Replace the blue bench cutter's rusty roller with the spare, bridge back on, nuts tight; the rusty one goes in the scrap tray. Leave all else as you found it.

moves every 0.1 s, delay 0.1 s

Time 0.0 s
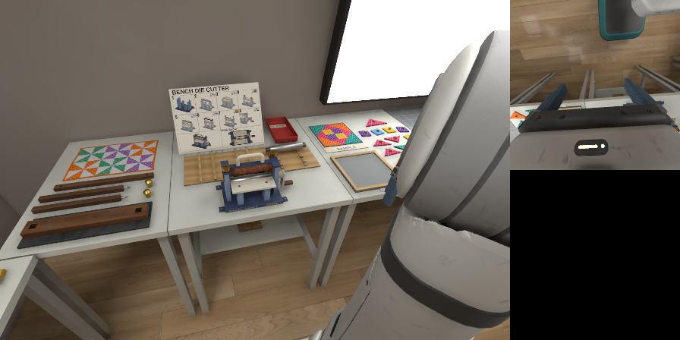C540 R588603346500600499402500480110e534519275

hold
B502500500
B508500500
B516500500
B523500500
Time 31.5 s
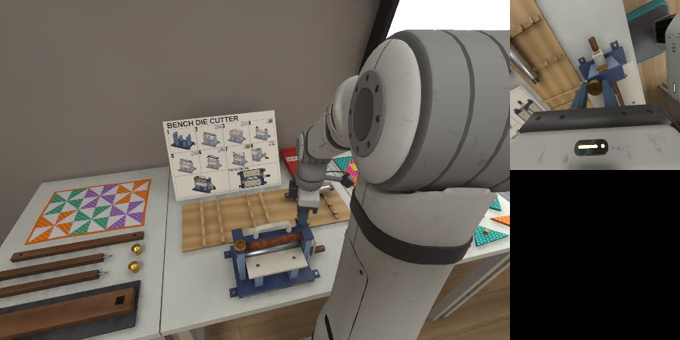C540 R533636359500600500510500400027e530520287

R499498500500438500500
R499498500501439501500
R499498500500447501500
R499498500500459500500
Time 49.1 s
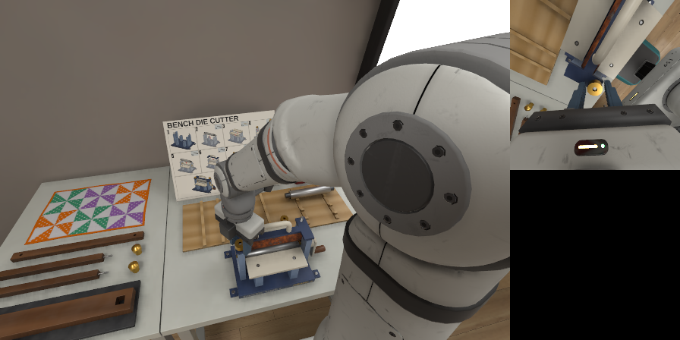C540 R492638338499600500558500418035e527519275

R500499500499562500500
R500500500499563500500
R500500500500563500500
R500500500500562500500
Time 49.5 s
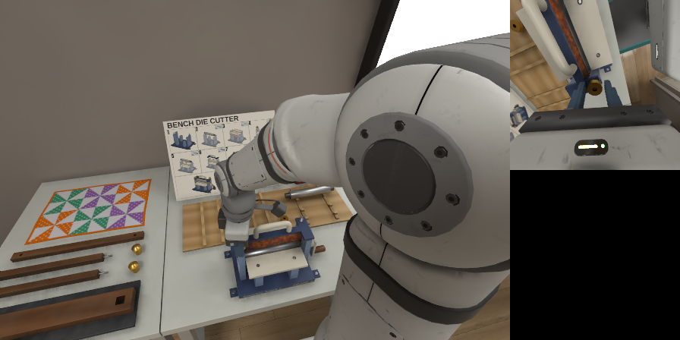C540 R492638338500600500483500401035e526519276

R500500500500562501500
R500500500500562501500
R500500500500562501500
R500500500499562500500
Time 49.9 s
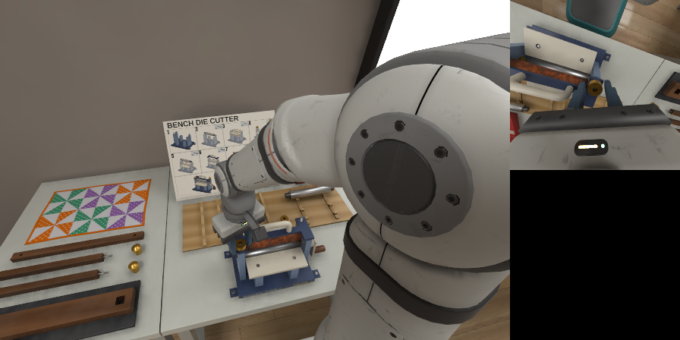C540 R492638338500600500408500462035e527519275

R500500500499563500500
R500500501500563500500
R500500500500562501500
R500499500500562501500
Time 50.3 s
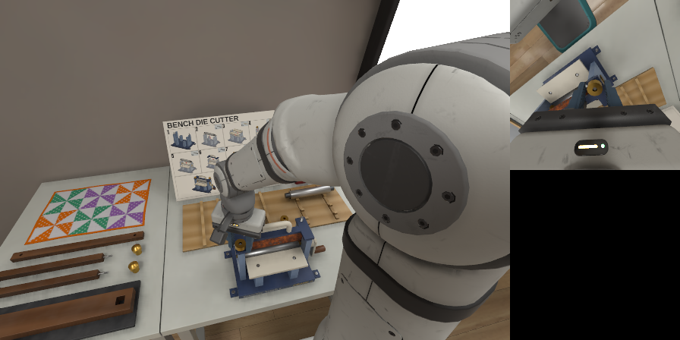C540 R492638338500600500413500549035e526519276

R500500500500562501500
R500500500500562500500
R500500500499562500500
R500500500500561500465
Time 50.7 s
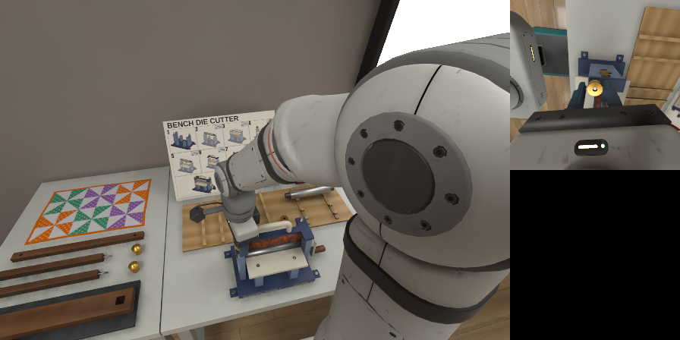C540 R492638338500600500473500596035e526519276

R500500500500553500500
R500499499500539501500
R500499500500509501500
R500500500500478500500
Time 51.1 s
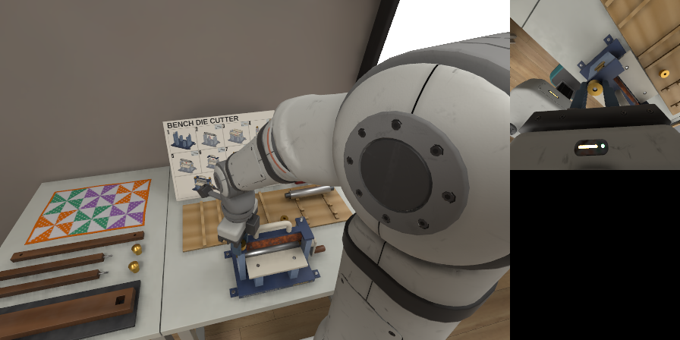C540 R492638338500600500545500589028e526519276

R500499500500455499500
R500499500500443499500
R500499500501438500500
R500499500501438500500
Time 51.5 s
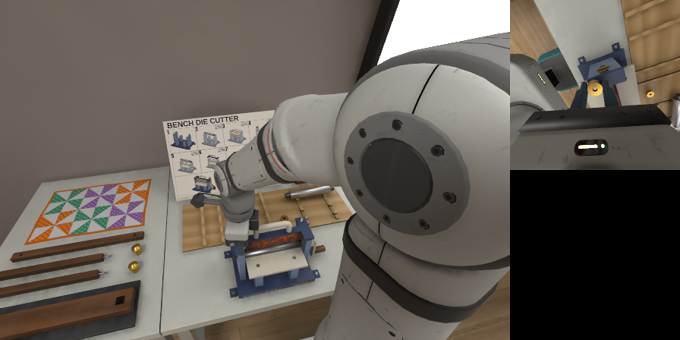C540 R492638338500600500494500600027e526519276

R500499500501438500500
R500499500501438500500
R500499500501437500500
R500499500501437500500
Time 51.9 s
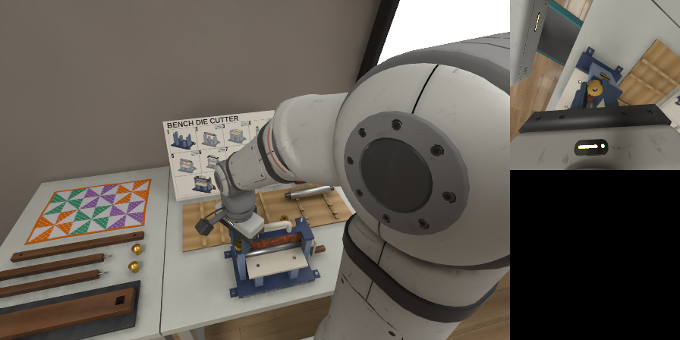C540 R492638338500600499419500558027e526519276

R500499500501438500500
R500499500501438500500
R500499500501438500500
R500499500501437500500
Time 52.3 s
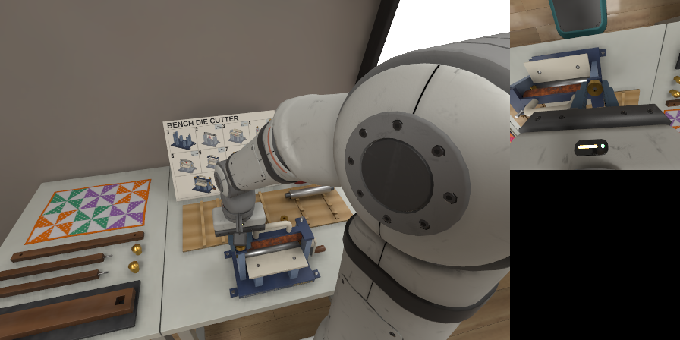C540 R492638338500600500404500472027e526519276

R500499500501437500500
R500499500501438499500
R500499500501438499500
R500499500501438499500
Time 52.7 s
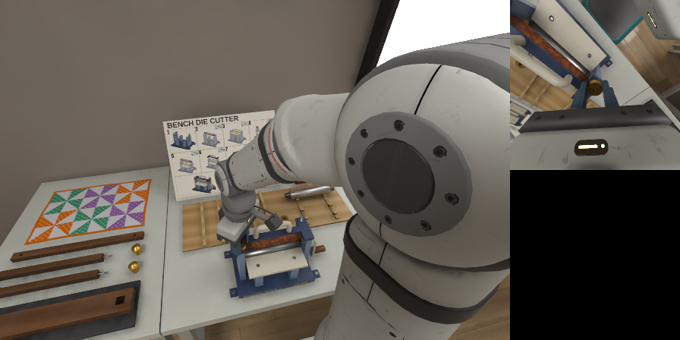C540 R492637338500600500473500404027e526519276

R500499500501437500500
R500499500501437500500
R500499500501438500500
R500499500501438500500
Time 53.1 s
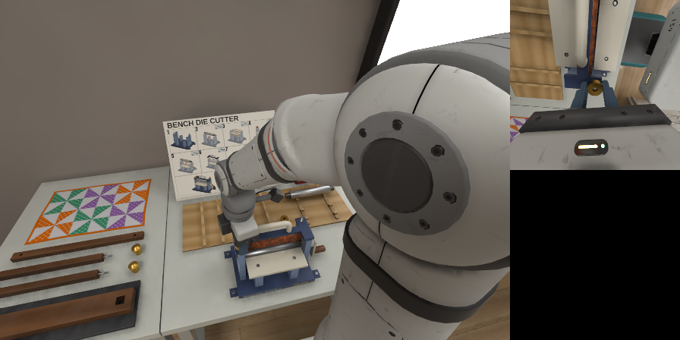C540 R492637338500600499559500419027e526519276

R500499500501438500500
R500499500501439500500
R500499500501447500500
R500499500501459500500
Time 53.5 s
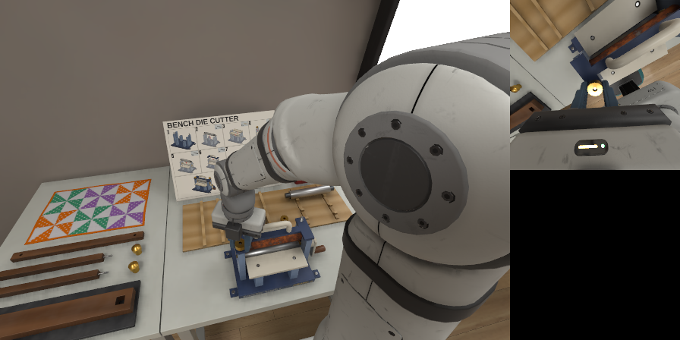C540 R492637338500600499599500483027e526519276

R500499500501476500500
hold
hold
hold
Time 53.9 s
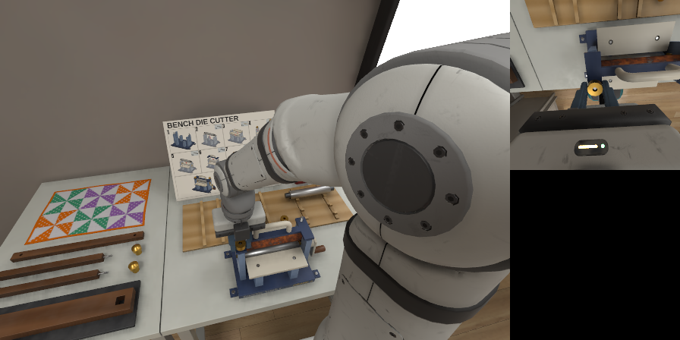C540 R492637338500600500597500522027e526519275

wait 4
R500498500500515500510
R500498500500532501508
R500498500500547501500
R500499500500556500500
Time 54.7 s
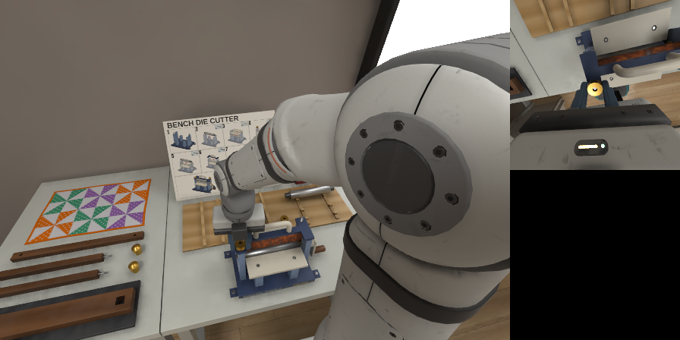C540 R492637338500600500600500492033e527519275

R500500500500561500500
R500500500500563500500
R501500499499563501500
R500500500499562501500
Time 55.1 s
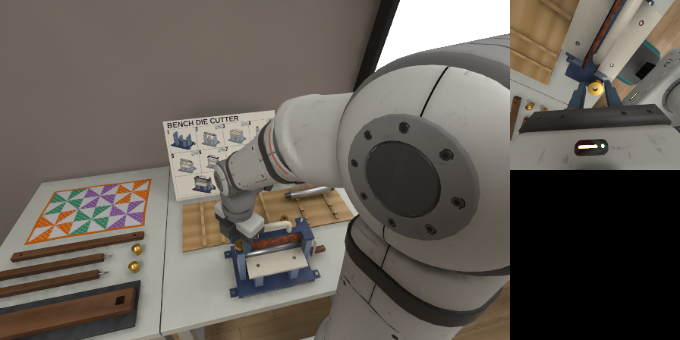C540 R492637338500600500558500418035e527519275

R500500500500562500500
R500500500500562500500
R500500500500562500500
R500500500499563501500
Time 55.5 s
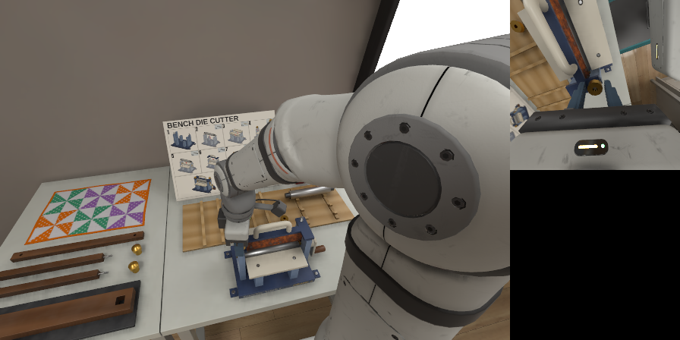C540 R493637338500600500483500401035e527519275

R500500500499563501500
R500500500499562500500
R500499500500562500500
R500500500500562500500
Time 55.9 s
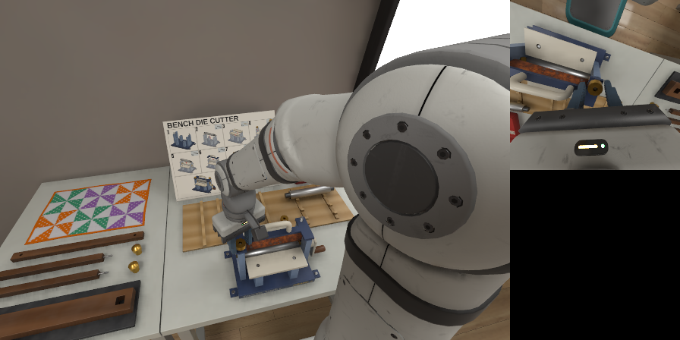C540 R492637338500600500412500452035e526519275

R500500499500562501500
R500500500500562501500
R500499500499563500500
R500499500499563500500
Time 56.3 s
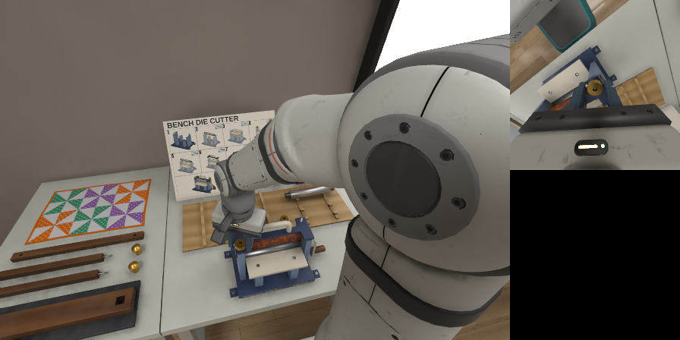C540 R492637338500600500408500539035e527519275

R500500500500562501500
R500500500500562501500
R500500500500562500500
R500500500500561500465
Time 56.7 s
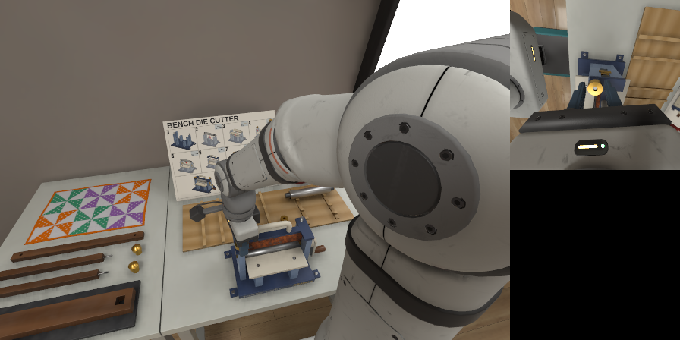C540 R492637338499600500473500596035e527519275

R500500500500553500500
R501500500500539501500
R500500500500508500500
R500500500500478500500
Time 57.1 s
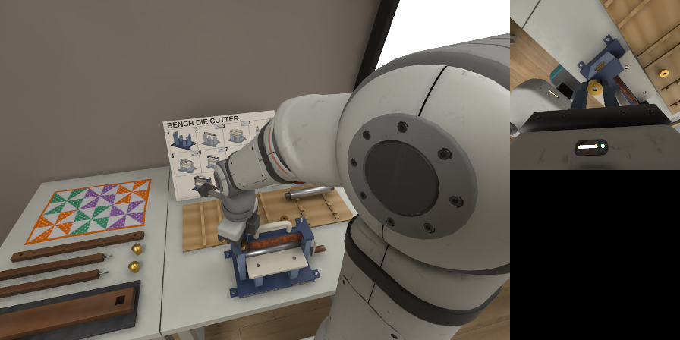C540 R493637338500600500548500588026e527519275

R500500500500455500500
R500500500500443500500
R500499500500439499500
R500499500500438499500
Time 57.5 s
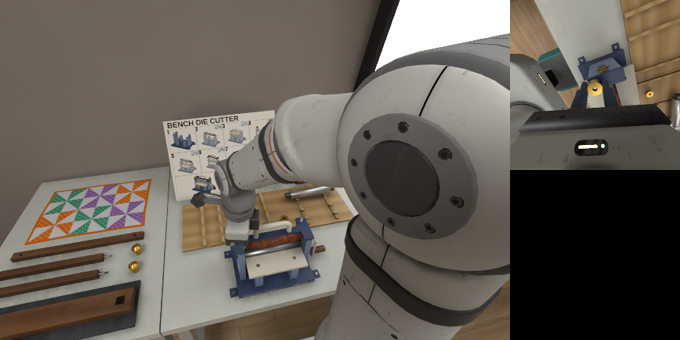C540 R492637338499600500494500600026e527519275

R500499500501438500500
R500499500501437500500
R500499500501437500500
R500499500501438500500
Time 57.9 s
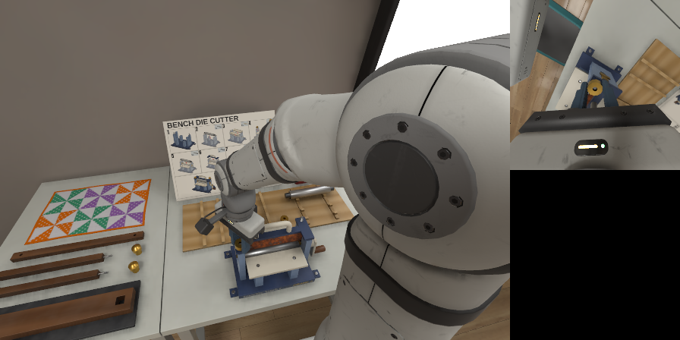C540 R492637338500600500418500558026e527519275

R500499500501438500500
R500499500501437500500
R500499500501437500500
R500499500501438500500
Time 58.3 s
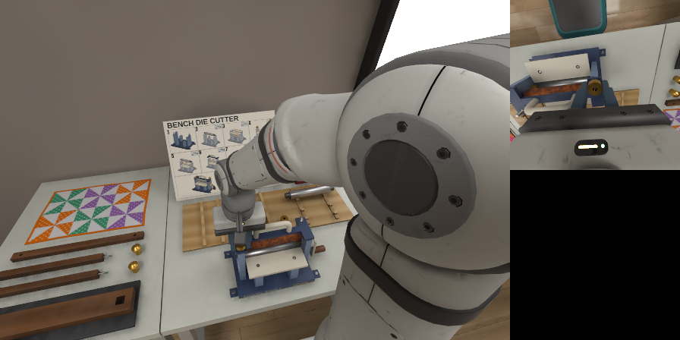C540 R492637338500600500404499472026e527519275

R500499500501438500500
R500499500501438499500
R500499500501438499500
R500499500501437500500
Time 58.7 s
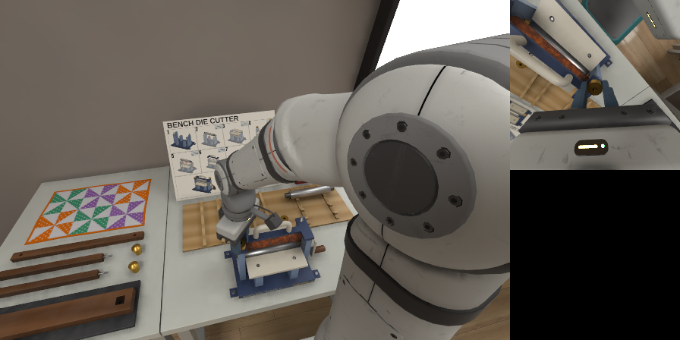C540 R492637338500600499462499408026e527519275

R500499500501437500500
R500499500501438500500
R500499500501438500500
R500499500501437500500
